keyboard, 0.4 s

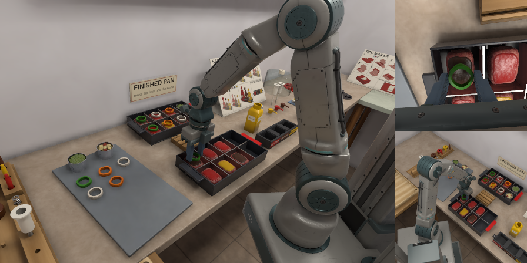R 51 513 666, 0 100 0, 72 0 69, 41. Base. Camera 578, 6 53 85, 99 -12 0

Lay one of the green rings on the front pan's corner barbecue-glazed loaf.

> f10 x2
